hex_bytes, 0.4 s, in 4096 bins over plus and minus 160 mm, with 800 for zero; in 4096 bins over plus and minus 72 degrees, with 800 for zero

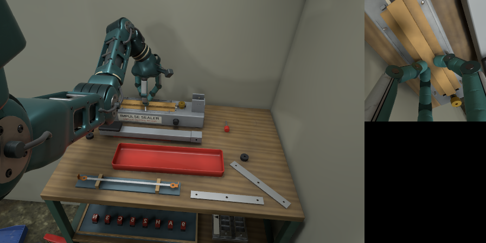R -103 497 735, -1 100 -7, -90 -4 -44, 8, tips 0 -5 152, 21 12 152, -7 4 153. Base. Camera 574, 2 63 78, 100 -4 0

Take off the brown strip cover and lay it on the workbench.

8198026F7800800800FFF8007C383184D8338347B583283F800800800
